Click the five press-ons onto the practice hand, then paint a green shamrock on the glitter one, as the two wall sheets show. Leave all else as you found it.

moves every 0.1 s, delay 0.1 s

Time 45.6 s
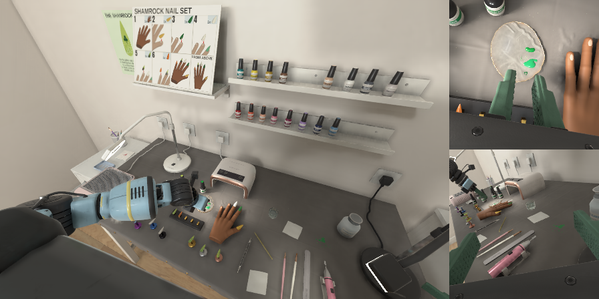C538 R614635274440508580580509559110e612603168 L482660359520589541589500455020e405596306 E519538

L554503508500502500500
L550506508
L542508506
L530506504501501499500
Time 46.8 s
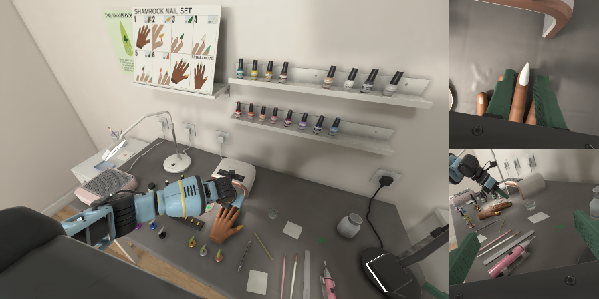C538 R615635274440508580580509559110e612603168 L512666365522589540588500453023e430601311 E519538

L506511506
L503509505500501500500
L502506503
L501504502500500500500
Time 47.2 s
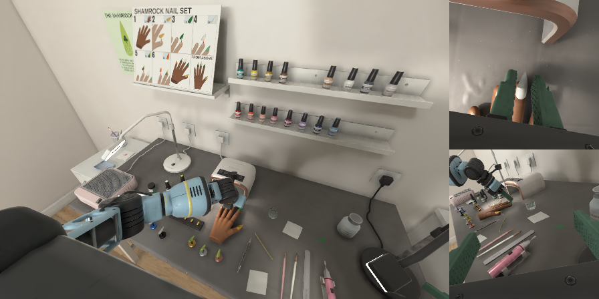C538 R614635274440508580580509559110e612603168 L514670367522589540588500452019e435602311 E519538

L500502500
hold
hold
L500500500499497499500
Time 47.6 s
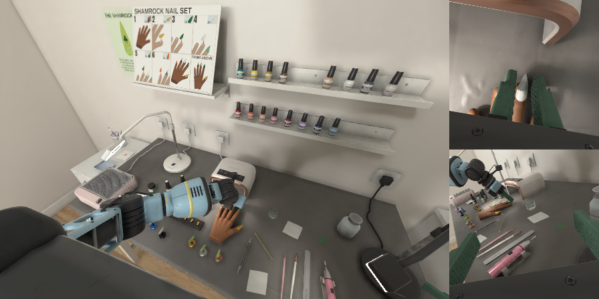C538 R614635274440508580580509559110e612603168 L514671367522589540588500452019e436602311 E519538

L500500500499496498500
L500500500499497499500
L500500500
hold
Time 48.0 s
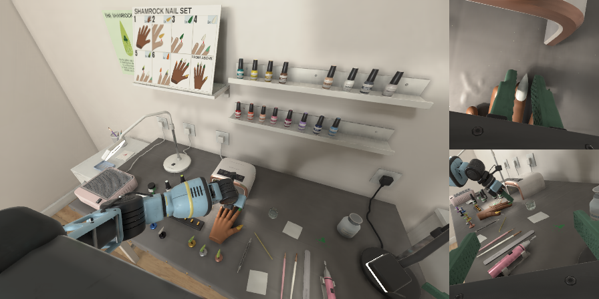C538 R614635274440508580580509559110e612603168 L514671367521589540590498456019e436603311 E519538

hold
L501500500501502501500
L501500500501504501500
L500500499501503501500
hold
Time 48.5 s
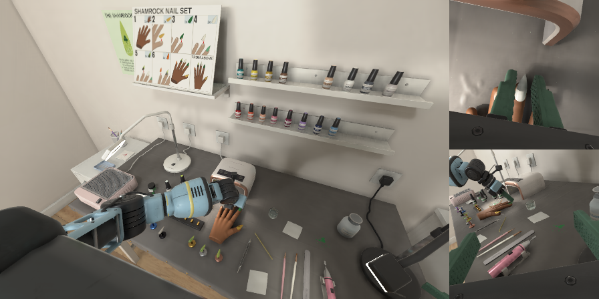C538 R614635274440508580580509559110e612603168 L514671367522589540588499453019e436602311 E519538

L500500500
hold
L500500500500501500500
L500500500501503501500
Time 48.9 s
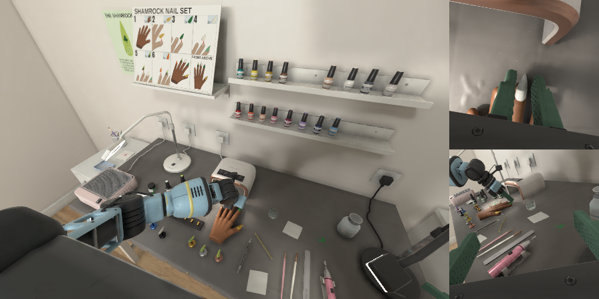C538 R614635274440508580580509559110e612603168 L514671367522589540588500453019e436602311 E519538

L500500500501505503500
L500500500501504502500
hold
hold
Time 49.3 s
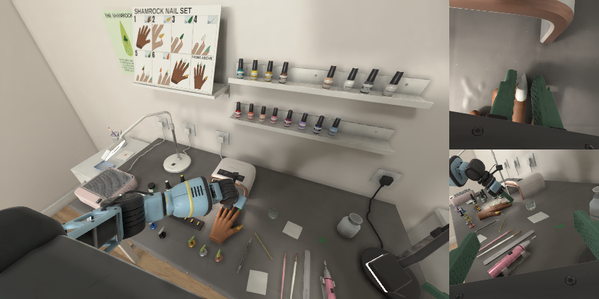C538 R614635274440508580580509559110e612603168 L514671367522589540585503448019e436602311 E519538

L500500500500500500491
hold
hold
hold
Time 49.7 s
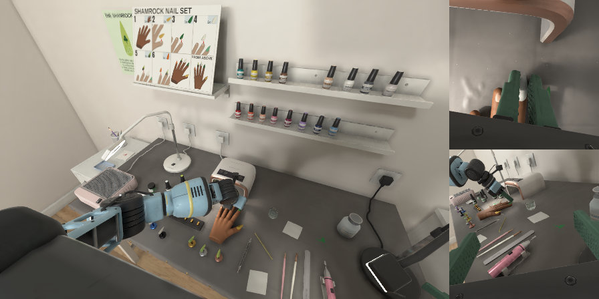C538 R614635274440508580580509559110e612603168 L514671367522589540585503448011e436602311 E519538

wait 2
L500497500
L500495500
L500492501
L500492500
L500494500
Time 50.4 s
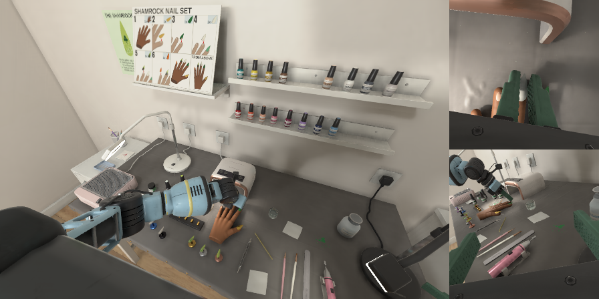C538 R614635274440508580580509559110e612603168 L514669367522589540585503448011e435601312 E519538

hold
hold
hold
L500504500
L500508500500499500500
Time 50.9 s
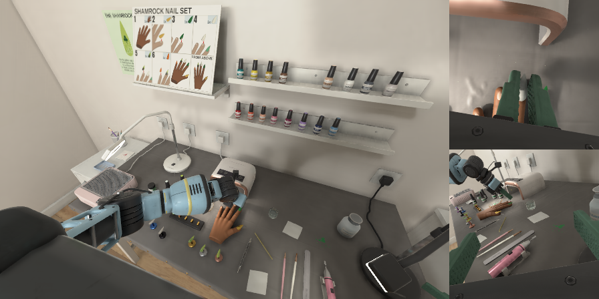C538 R614635274440508580580509559110e612603168 L514667367522589540585503448011e435601312 E519538

L500509500
L500506500
L500504500
L500503500
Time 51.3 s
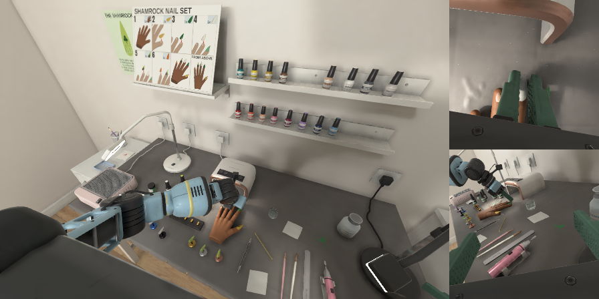C538 R614635274440508580580509559110e612603168 L514670367521589541586503449011e436602311 E519538

hold
hold
hold
L500501500500500500507
hold
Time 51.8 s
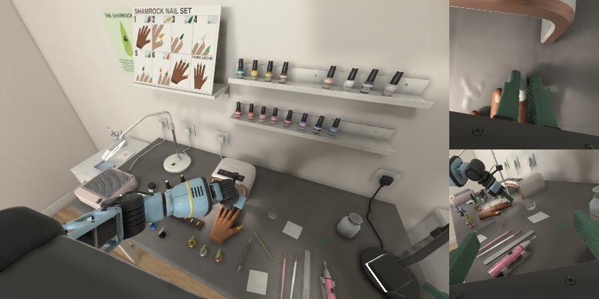C538 R614635274440508580580509559110e612603168 L514671367522589541586503449011e436602311 E519538

hold
hold
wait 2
L498495500
L495486499500500500505
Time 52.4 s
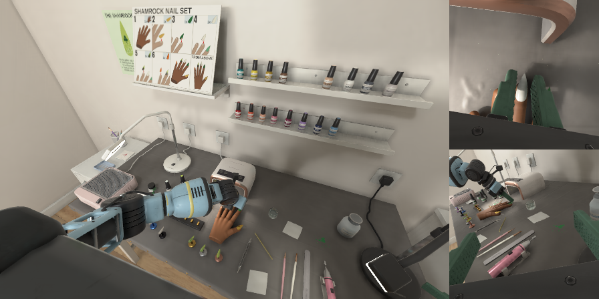C538 R614635274440508580580509559110e612603168 L514671367521589541586503449018e436602311 E519538

L485479497499499500500
L472477494499498500500
L460482493500498500497
L452491491500498500500
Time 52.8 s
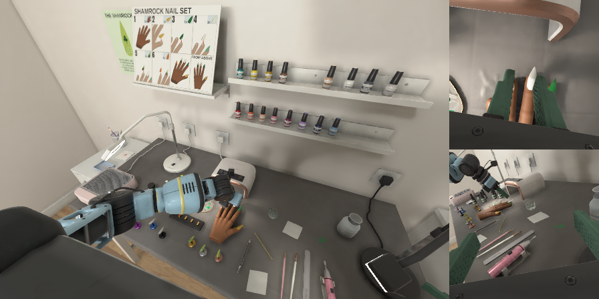C538 R614635274440508580580509559110e612603168 L508663366521589540586502450023e427599312 E519538

L448498490499497499500
L447500489499497499500
L448500489499498500500
L448501490499498500500
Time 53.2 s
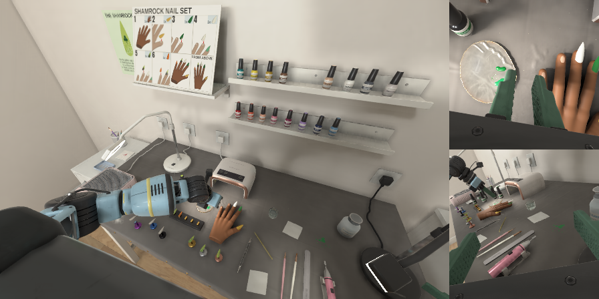C538 R615635274440508580580509559110e612603168 L486661362520589541588501453020e406596307 E519538

L448501490500498500500
L447501489500498500500
L449501490499498499500
L452502491499497499500
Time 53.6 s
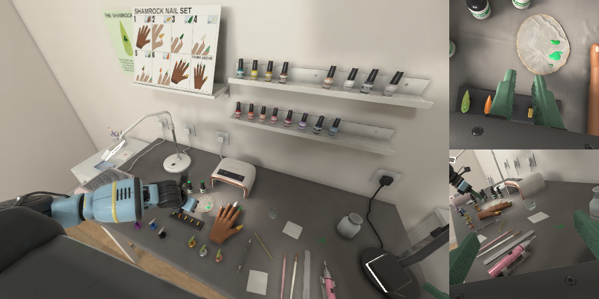C538 R615635274440508580580509559110e612603168 L463661357519589541590501456020e388588299 E519538

L460503493
L472503495500498500500
L484502497
hold
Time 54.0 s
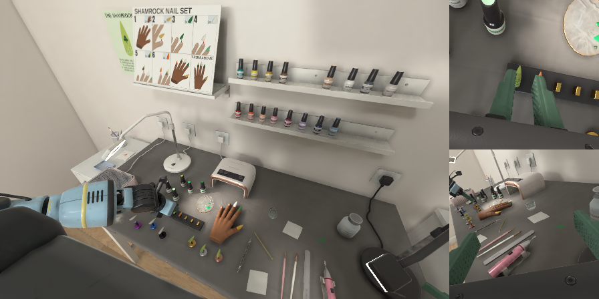C538 R615635274440508580580509559110e612603168 L446662354518589541591500459020e378581292 E519538

hold
hold
L502506504499500500497
L505512508500500500507
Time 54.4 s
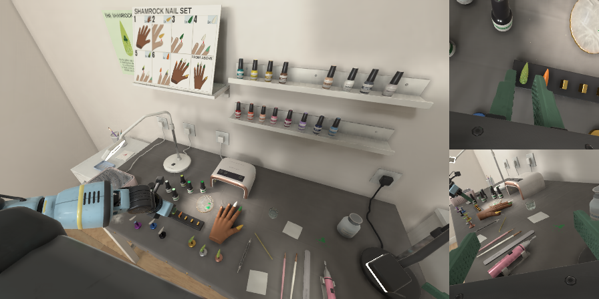C538 R614635274440508580580509559110e612603168 L445662354518589541591500459020e377581292 E519538

L506514509
L505512507500500500500
L503509504
L501506502
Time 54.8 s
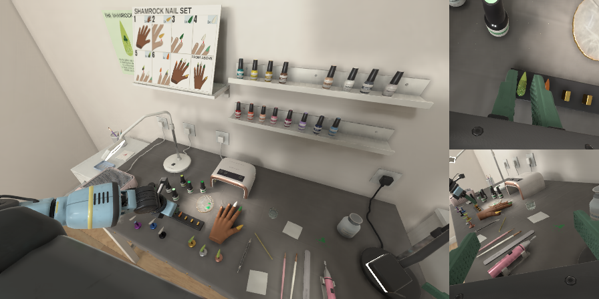C538 R614635274440508580580509559110e612603168 L447667357518589541591500459017e380584294 E519538

L500504501
hold
hold
hold
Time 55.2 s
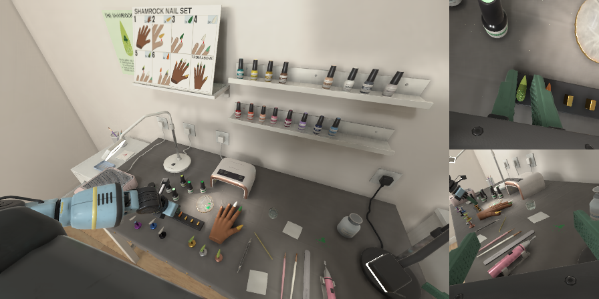C538 R614635274440508580580509559110e612603168 L447669357518589541591500459017e381585294 E519538

L500500500500500500492
hold
hold
L500500500500500500497
hold
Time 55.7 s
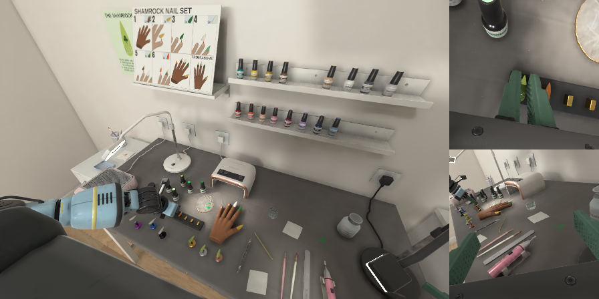C538 R615635274440508580580509559110e612603168 L447669357518589541591500459009e381585294 E519538

hold
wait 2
L505492500
L512485501
L525484502
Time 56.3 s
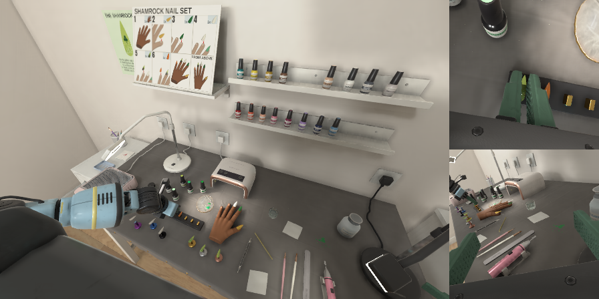C538 R615635274440508580580509559110e612603168 L448668357518589541591500459008e381585294 E519538

L538489503
L546493504
L549498504
L550501504
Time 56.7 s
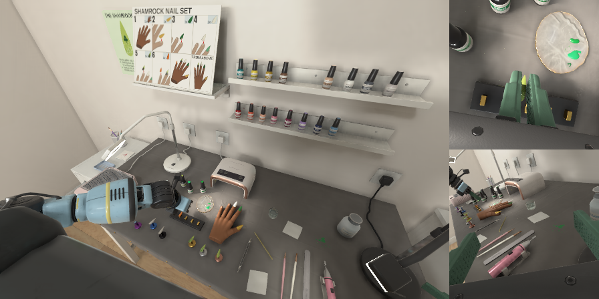C538 R614635274440508580580509559110e612603168 L462663359518589541591500459008e389589299 E519538

L550501504
L551500504
L550501503500499500500
L547503503
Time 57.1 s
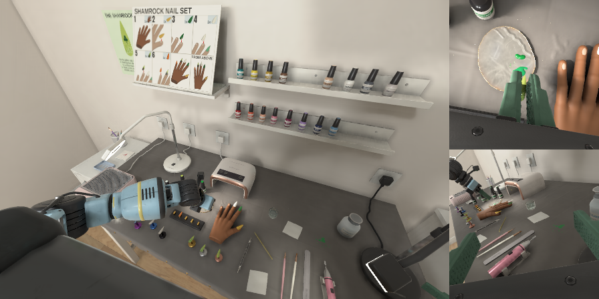C538 R614635274440508580580509559110e612603168 L484663360518589541591500459008e406597306 E519538

L541503503
L531503502
L520502502
L509502501
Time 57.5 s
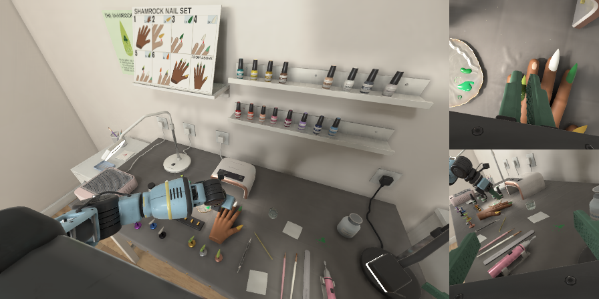C538 R614635274440508580580509559110e612603168 L502664362518589541592500460008e422601310 E519538

hold
hold
hold
L504505508499500499500
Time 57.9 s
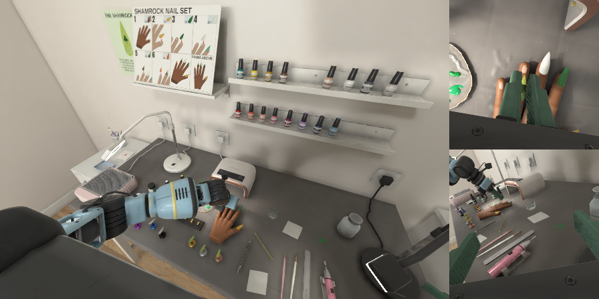C538 R615635274440508580580509559110e612603168 L504665362518589541592500460008e424601310 E519538

L507509515499500498500
L507509516
L505508512500500499500
L503507507500500499500
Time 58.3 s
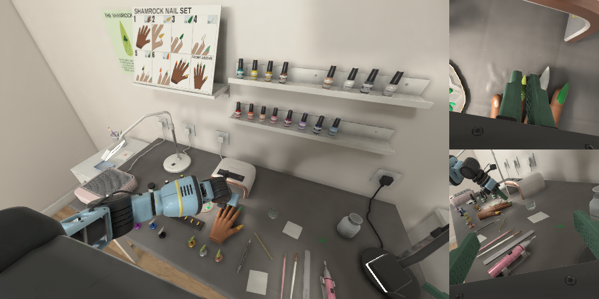C538 R614635274440508580580509559110e612603168 L506668367519590540592498460008e428602311 E519538

L501506502
L500504500
L500503500
hold
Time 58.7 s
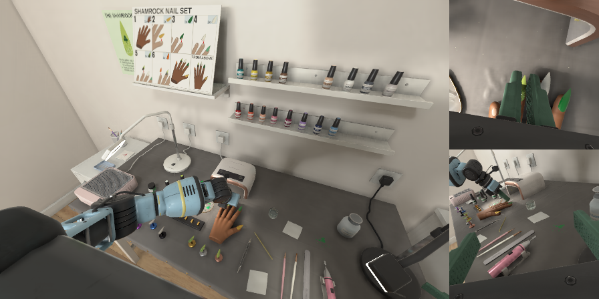C538 R614635274440508580580509559110e612603168 L507671368520589540592497460008e430602311 E519538

hold
hold
L500501500498500496500
L500501500496500492500
L500501500496500490500
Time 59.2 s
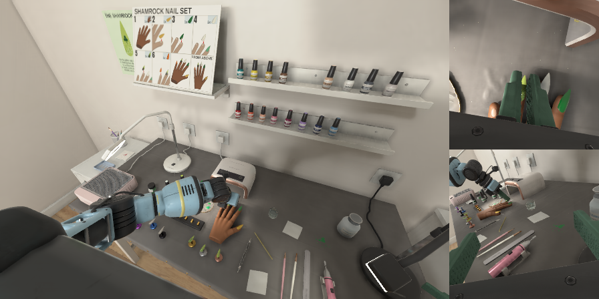C538 R614635274440508580580509559110e612603168 L507671369524589539592493460008e430602310 E519538

L500501500496500491500
L500501499497500495500
hold
hold
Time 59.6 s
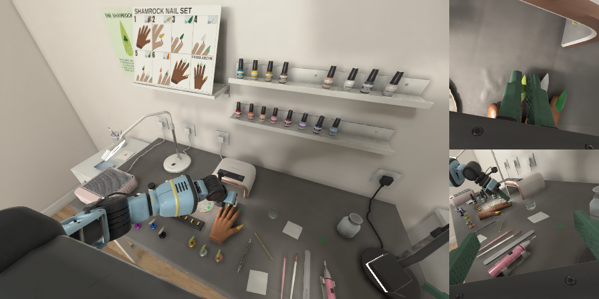C538 R615635274440508580580509559110e612603168 L507671369533588535590482461008e426602310 E519538

L500501499502500505500
L500501499504500510500
L500502499505500513500
L501501499506500513500
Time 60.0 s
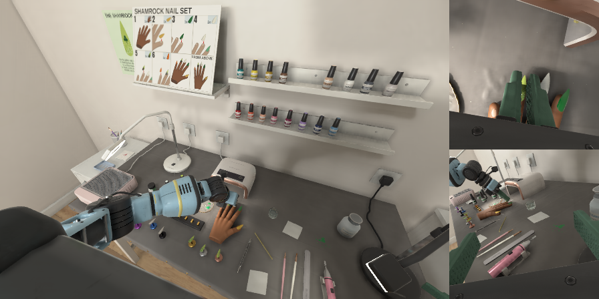C538 R614635274440508580580509559110e612603168 L507671369522589539592495460008e430602310 E519538

L501501499505500513500
L500501500505500512500
L500501500503500508500
L499500500
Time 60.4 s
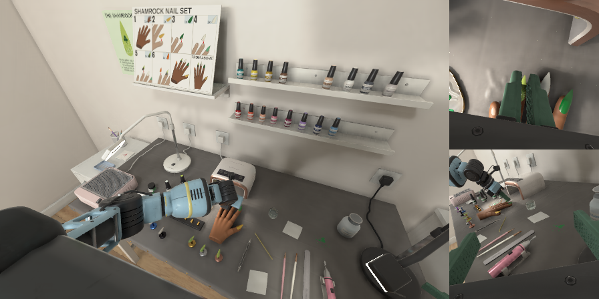C538 R614635274440508580580509559110e612603168 L507671368508589546591512460008e435602311 E519538

hold
hold
hold
L500501500504500502500
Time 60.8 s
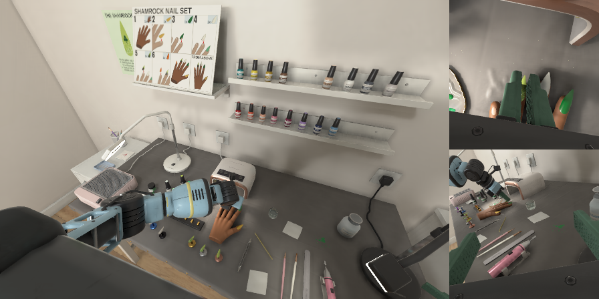C538 R614635274440508580580509559110e612603168 L507671368507589546591513460008e436602311 E519538

L500501500508501505500
L501501499508501507500
L500501499505500508500
hold
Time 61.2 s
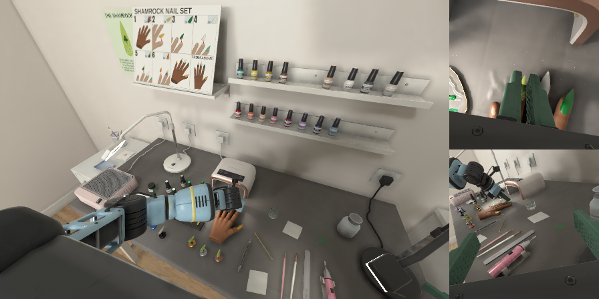C538 R614635274440508580580509559110e612603168 L507671368501584554589523461008e437602311 E519538

hold
L500500500500500500500
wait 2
L500500501498500495500
L500500501496500490500
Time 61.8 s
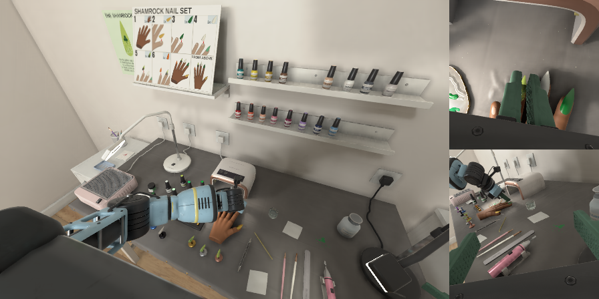C538 R614635274440508580580509559110e612603168 L507671368499584555589526462008e439602311 E519538

L499500500495500488500
L499500500494500488500
L500501500494501488500
L500501500495501488500
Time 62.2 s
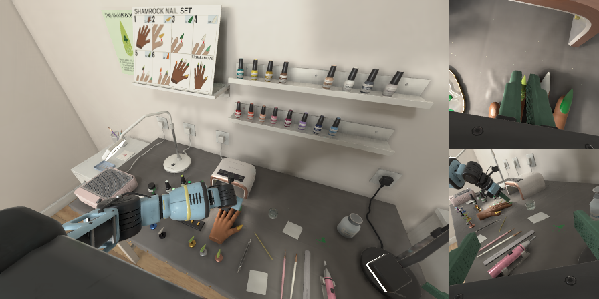C538 R615635274440508580580509559110e612603168 L507671368512587549592509461008e433602310 E519538

L500501500495500488500
L500501499494500488500
L500501499494500488500
L500501499494500488500
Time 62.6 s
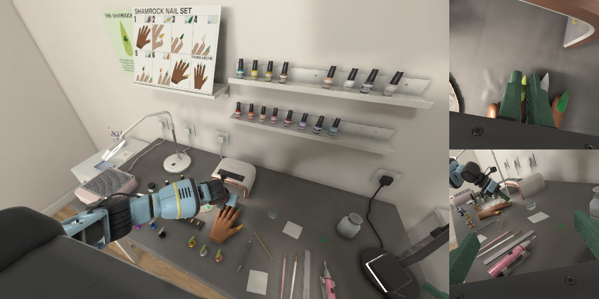C538 R615635274440508580580509559110e612603168 L507671369528586542591489460008e427603309 E519538

L500502499495500488500
L499502499495500489500
L499502500497500493500
hold
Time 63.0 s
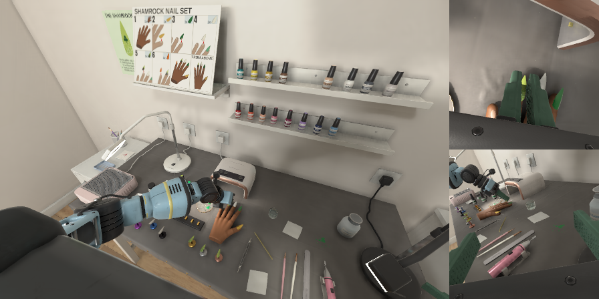C538 R615635274440508580580509559110e612603168 L507670368544583535588470462008e422603308 E519538

hold
L500502500503500504500
L500502499506499507500
L501502499506499508500
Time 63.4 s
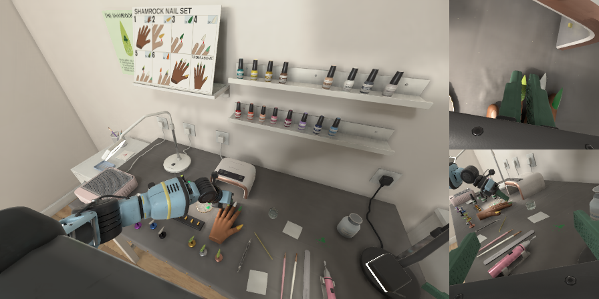C538 R614635274440508580580509559110e612603168 L507670369544582536587470462008e421603308 E519538

L501502499504500508500
hold
L501502499500500502500
hold
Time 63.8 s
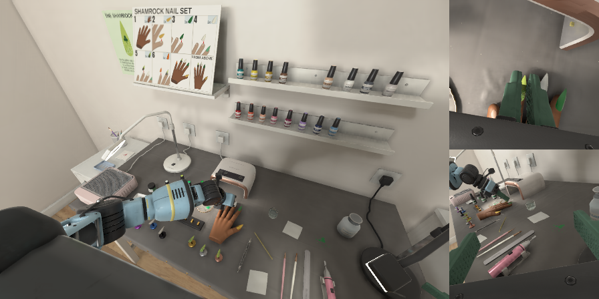C538 R614635274440508580580509559110e612603168 L507670369536584542590481461008e423604308 E519538

hold
L500502499502500504500e505503498
L501502499503500508500
L501502499504500510500
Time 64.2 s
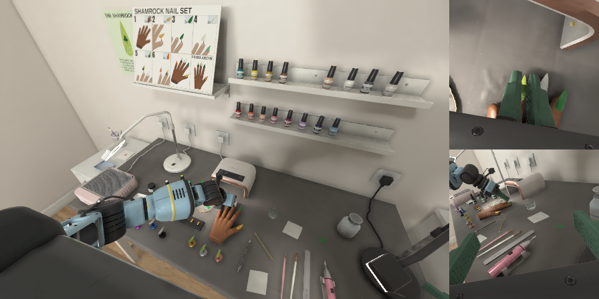C538 R615635275440508580580509559110e612603168 L507671369534584543591484461008e424604308 E519538

L501501499504500509500
L501501499502500506500
hold
hold
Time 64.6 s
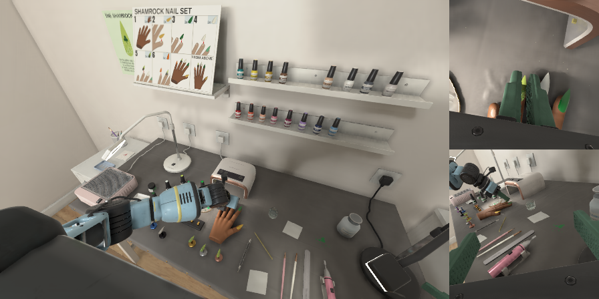C538 R615635275440508580580509559110e612603168 L507671368523585547592497460008e428604308 E519538

hold
L500501500501500504500
L501501499503500508500
L501501499504500510500
